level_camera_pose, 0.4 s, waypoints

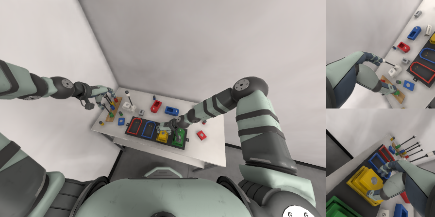R 7 675 265, 1 100 0, -96 1 27, 52, tips 12 7 104, 20 72 105, 5 71 105, -8 34 56. L -271 424 326, 0 100 0, -43 0 -90, 68, tips 12 1 104, 20 -79 105, 6 -79 105, -8 -34 55. Base. Head 0 56. Camera 1557, 0 83 56, 100 0 0
R502669316501600500404501527052t500500500i500500500m500500500r500500500 L432606331500600500457500410068t500500500i500500500m500500500r500500500 B500500500 E500500

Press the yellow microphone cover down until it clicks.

R508671314501600500404501527051i500501500 L432606331499600500457500410067
